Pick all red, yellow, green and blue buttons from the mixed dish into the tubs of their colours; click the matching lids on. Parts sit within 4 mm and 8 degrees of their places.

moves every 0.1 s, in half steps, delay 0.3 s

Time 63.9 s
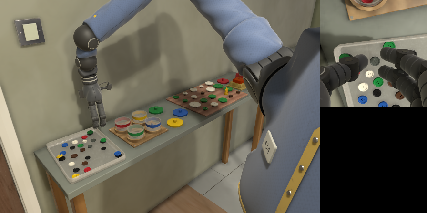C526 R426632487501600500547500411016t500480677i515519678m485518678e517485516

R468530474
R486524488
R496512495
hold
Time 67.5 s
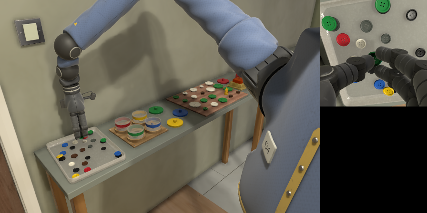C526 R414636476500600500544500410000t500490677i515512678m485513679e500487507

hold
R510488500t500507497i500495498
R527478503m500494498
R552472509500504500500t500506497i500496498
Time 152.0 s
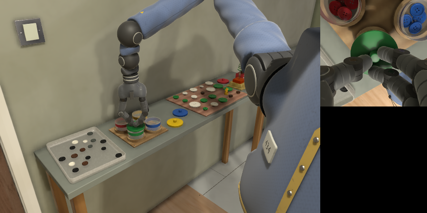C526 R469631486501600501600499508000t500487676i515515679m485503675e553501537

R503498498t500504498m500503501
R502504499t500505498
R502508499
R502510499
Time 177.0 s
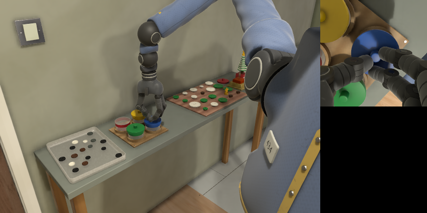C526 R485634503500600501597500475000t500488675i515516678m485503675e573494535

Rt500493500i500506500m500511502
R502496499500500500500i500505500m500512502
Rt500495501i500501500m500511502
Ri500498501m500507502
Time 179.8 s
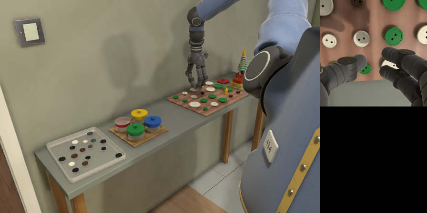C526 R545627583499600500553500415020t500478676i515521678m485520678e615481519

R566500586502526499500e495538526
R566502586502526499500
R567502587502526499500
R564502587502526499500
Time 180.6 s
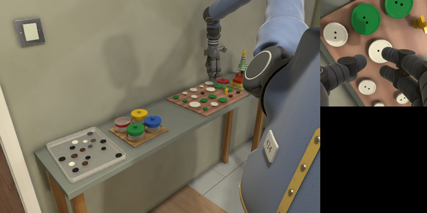C526 R571628618500600499521499402020t500478676i515521678m485520678e614491526

R562516583503526500500
R555520574502526499500
R543524558503524498500
R526524538503516498500
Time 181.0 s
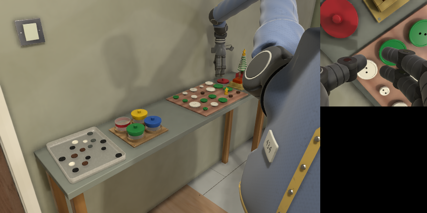C526 R587631639499600499501499400020t500478676i515521678m485520678e607504535

R513522518
R505512504502502499500
R502502499
hold
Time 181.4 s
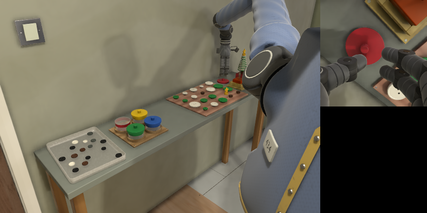C526 R595636651500600499487499401020t500478676i515521678m485520678e603514540

hold
hold
hold
R498498497
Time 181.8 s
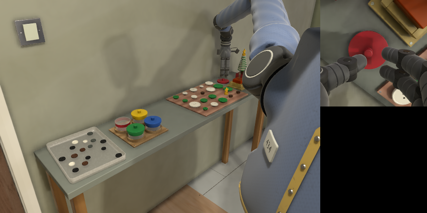C526 R596638651500600500486500401020t500478676i515521678m485520678e603515540

R496498495
hold
hold
R499496498
hold
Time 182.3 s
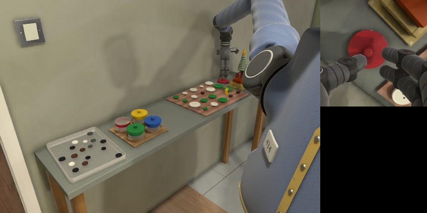C526 R595638651500600500486500401020t500478676i515521678m485520678e603515540

R498502504
R495510514
R492522516
R496530508
R499532498t500504500i500495500m500495500
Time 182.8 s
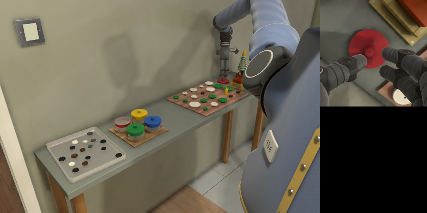C526 R595638652500600500486500401020t500478676i515521678m485520678e603515540

R500524497
R500516497t500504500
Rt500504500i500495500m500495500
Rt500504500i500495500
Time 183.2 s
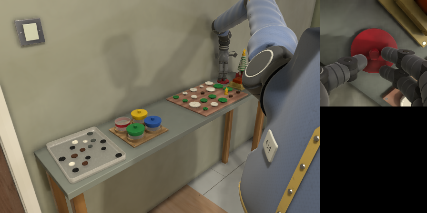C526 R594645654500600500486500401016t500480676i515519678m485519678e600521542

Ri500499500m500495500
R498508497t500499500i500501500m500496500
Rm500496500
Rm500496500
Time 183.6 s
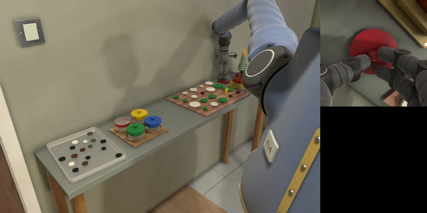C526 R594645654500600500486500401008t500484676i515515678m485513678e600522543

Rt500501500i500499500m500501500
Rt500505499i500496499m500498499
R499506498t500510497i500493498m500495498
R498500497t500510496i500491497m500493497
R498490497
R499476496t500509497i500490497m500496499
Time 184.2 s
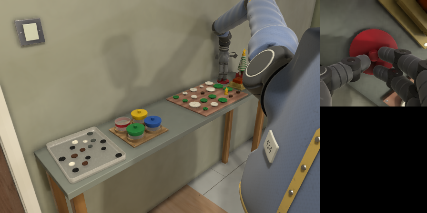C526 R594646654500600500486500401006t500484676i515516678m485510677e600522543

R501458494t500508497
R501456494
hold
Rt500508497i500488496m500498499
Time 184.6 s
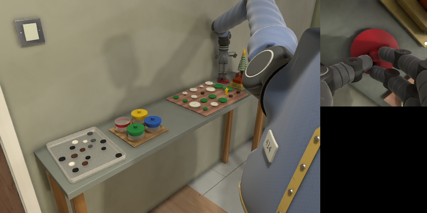C526 R594644654500600500486500401000t500487675i515516678m485504675e600521542

hold
hold
R492478489
R481462477e500492497
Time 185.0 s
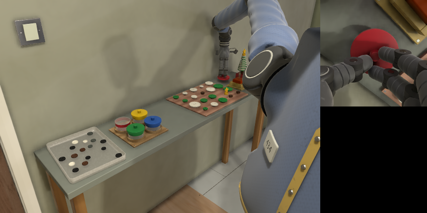C526 R594639654500600500486500401000t500487675i515516678m485502675e600518541

R462456456
R446462441
R432468428
R423474423
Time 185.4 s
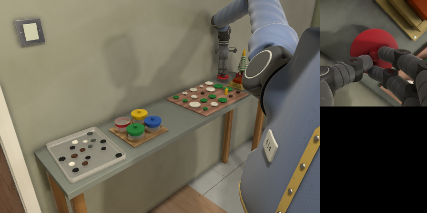C526 R592636652500600500486500401000t500487676i515516678m485502675e601515540

R420480420
R422482418
R421484417
R421486417
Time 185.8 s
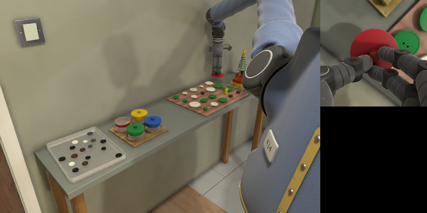C526 R579629639500600501486501401000t500487676i515516678m485502675e608504534

R419488418
R419488418
R419490418
R421492417e496508505
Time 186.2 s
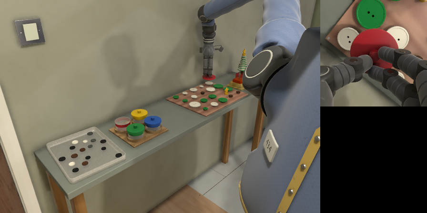C526 R563627622500600501486501401000t500487676i515516678m485502675e613497529

R421492417e493510508
R421492417e490510510
R419492418e484510512
R419494418e479514516
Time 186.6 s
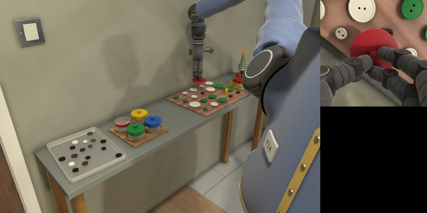C526 R546625605500600501486501401000t500487676i515516678m485502675e614495528

R419494418e475516516
R419494418e472518519
R421496417e468520521
R422496418e464522522
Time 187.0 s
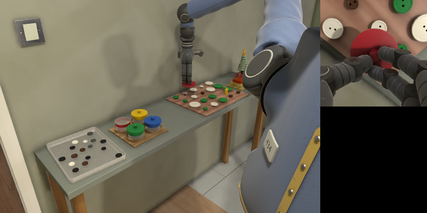C526 R527624586500600501486501401000t500487676i515516678m485502675e612496529

R422496418500498500500e461526524
R420496420e456528525
R421496417498500501500
R421496417
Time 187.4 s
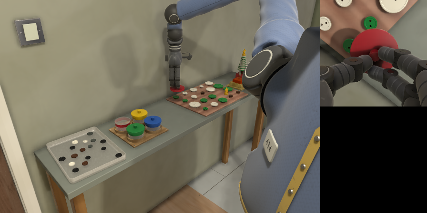C526 R513624571500600500486500401000t500487676i515516678m485502675e607498532

R421496417
R421498417
R422498418
R424498417
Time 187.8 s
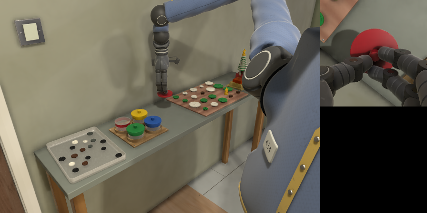C526 R496623554500600500486500401000t500487676i515516678m485502675e598503536

R424500417
R426502420
R439502435
R457502452
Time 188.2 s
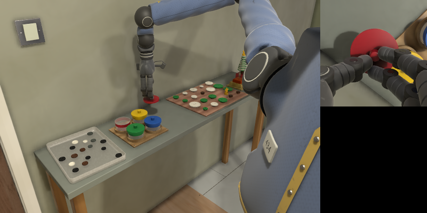C526 R477623535501600500486500401000t500487676i515516678m485502675e580515543

R467500462e458528507
R467500462e458508501
R468502464e460504500
R471504467e463508500
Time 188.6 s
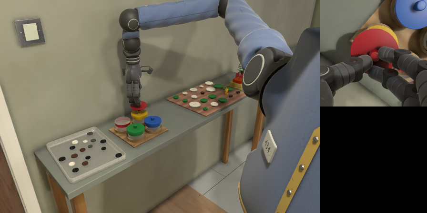C526 R465624523501600500486500401000t500487676i515516678m485502675e568527547

R472504469e464506499
R473504470e465500496
R473504470i500487495e464474489
R472508469e462454483
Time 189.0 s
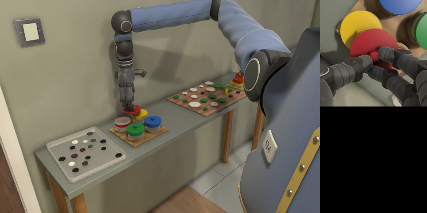C526 R459625517501600500487500401000t500487676i515516678m485502675e561527547

R469514465e456446478
R476520471e464460482
R485518484500500503500e479474488
R495510494e495492496
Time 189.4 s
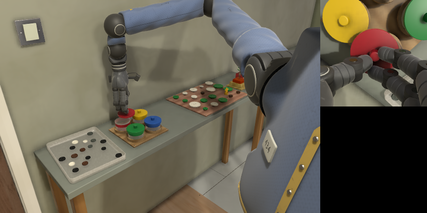C526 R452628510501600500487500401000t500487676i515515678m485502675e550517542

hold
hold
hold
hold
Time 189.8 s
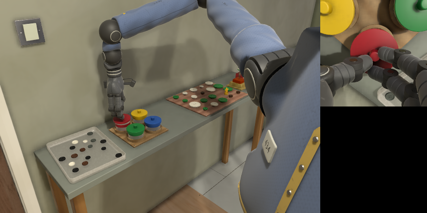C526 R449632507501600500487500401000t500487676i515515678m485502675e547512540

hold
hold
R504496499
hold
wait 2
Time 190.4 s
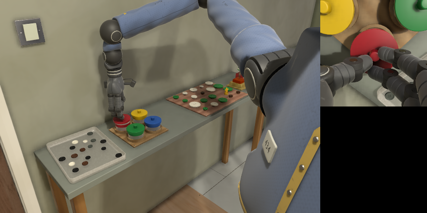C526 R449632507500600500487500401000t500487676i515515678m485502675e547513541

R503502498e496496498
R503508498e492488493
R502510496e491484492
R503510498e488486491
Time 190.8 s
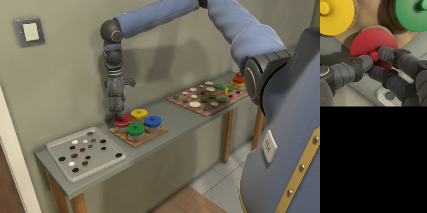C526 R449632507500600500487500401000t500487676i515515678m485502675e547513541

R502508499
R502508499
R502512499
R502514499
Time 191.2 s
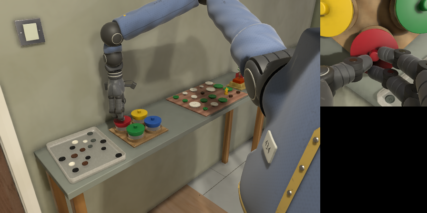C526 R450634507500600500487500401000t500487676i515515678m485502675e546508539

R502518499t500510496i500490497
R502520499
hold
hold
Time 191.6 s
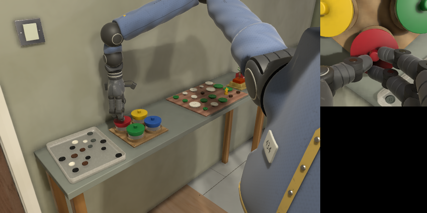C526 R450634507500600500487500401000t500487676i515515677m485502675e545508538

R503508498500494500500t500505498i500495499
R503496498500488500500t500499500i500499500m500499500
R503494498t500498500i500501500m500502500
Rt500497500i500502500m500503500
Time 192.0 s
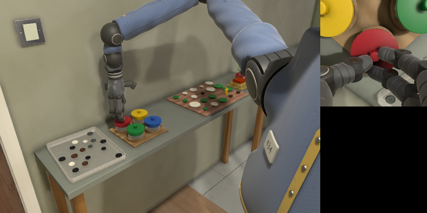C526 R450634507500600500487500401000t500487675i515515677m485502675e545508538

Rt500496500i500503500m500505500
Rt500494500i500506500m500512501
R500496497m500514502
R500494497t500496501i500502500m500512503
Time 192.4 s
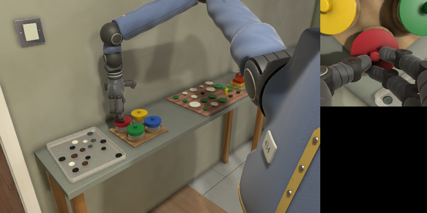C526 R450634507501600500492500400003t500485676i515517678m485503675e546507538

Ri500499500m500508502
Rm500504502
Rm500503501
R502496499
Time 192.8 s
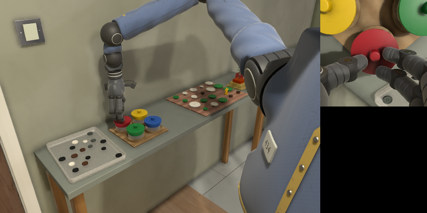C526 R450633507501600500492500400018t500479676i515522678m485517677e546507538

hold
R502494499t500495500i500504500m500505500
R503486498t500490500i500510500m500510500
R503472498
R502448499
R502426499
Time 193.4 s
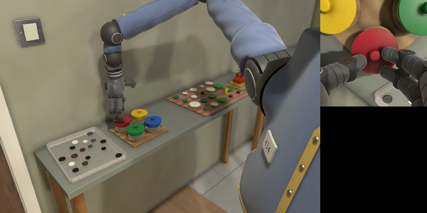C526 R450633507501600500492500400021t500477677i515521678m485521678e546507538

R500410497
R500406497e517452480
R502416499500500500500e512430466
R502434499e508430464
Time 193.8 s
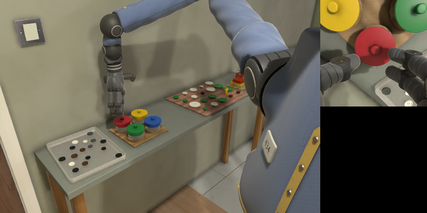C526 R450624507500600500492500400039t500468677i515530678m485530678e549503537

R502460499e503460478
hold
hold
R502498499
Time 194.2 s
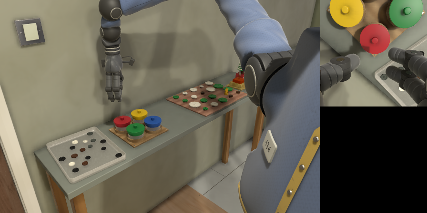C526 R450606507500600500492500400040t500468677i515531678m485530678e552487529

hold
hold
hold
hold
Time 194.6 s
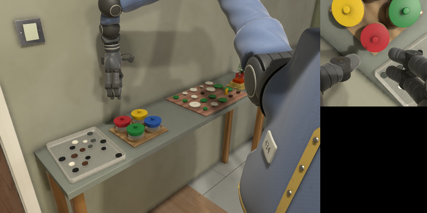C526 R449606507500600500492500400040t500468677i515531678m485530678e552488529

hold
hold
hold
hold
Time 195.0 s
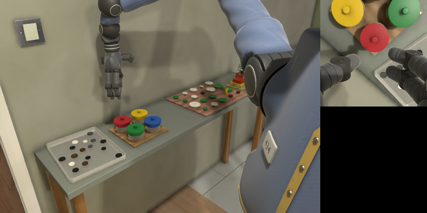C526 R450606507500600500492500400040t500468677i515531678m485530678e552487529

hold
hold
hold
hold
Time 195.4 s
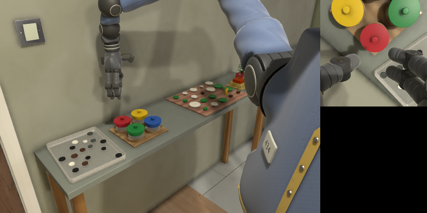C526 R450606507500600500492500400040t500468677i515531678m485530678e552487529

hold
hold
hold
hold
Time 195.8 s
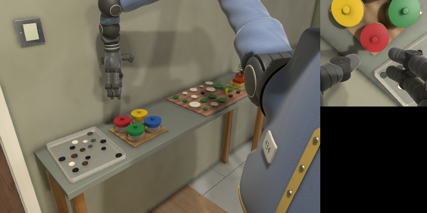C526 R450606507500600500492500400040t500468677i515531678m485530678e552487529

done
